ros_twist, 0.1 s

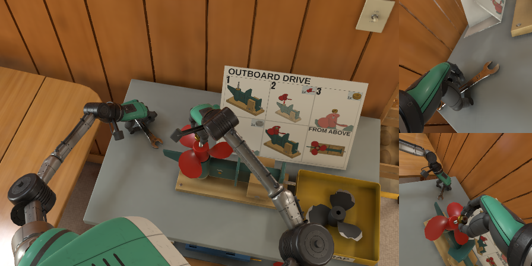R 548 86 277, -2 -1 -100, 72 69 -2, 21, tips 15 27 124, 24 64 126, 6 63 125, -10 43 56, -22 42 51. L 644 344 1, 12 -9 -99, -82 56 -14, 15, tips 18 -26 106, 17 -68 108, 7 -43 74, -10 -40 66, -22 -39 60. Base. Camera -72 -208 1417, 47 22 -86, 42 -91 -1

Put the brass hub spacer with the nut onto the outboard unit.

right_twist: {linear: {x: 0.009, y: -0.001, z: -0.048}, angular: {x: 0.00, y: 0.00, z: 0.00}}
right_gripper: {position: 0.007}
right_thumb: {thumb_x: 0.000, thumb_y: 0.000, thumb_z: 0.000}
right_index: {index_x: 0.002, index_y: -0.009, index_z: -0.009}
right_middle: {middle_x: 0.000, middle_y: 0.000, middle_z: 0.000}
right_ring: {ring_x: 0.000, ring_y: 0.000, ring_z: 0.000}
right_little: {little_x: 0.000, little_y: 0.000, little_z: 0.000}
left_twist: {linear: {x: 0.000, y: 0.000, z: 0.000}, angular: {x: 0.00, y: 0.00, z: 0.00}}
left_gripper: {position: 0.015}
left_thumb: {thumb_x: 0.000, thumb_y: 0.000, thumb_z: 0.000}
left_index: {index_x: 0.000, index_y: 0.000, index_z: 0.000}
left_middle: {middle_x: 0.000, middle_y: 0.000, middle_z: 0.000}
left_ring: {ring_x: 0.000, ring_y: 0.000, ring_z: 0.000}
left_little: {little_x: 0.000, little_y: 0.000, little_z: 0.000}
cmd_vel: {linear: {x: 0.000, y: 0.000}, angular: {z: 0.00}}
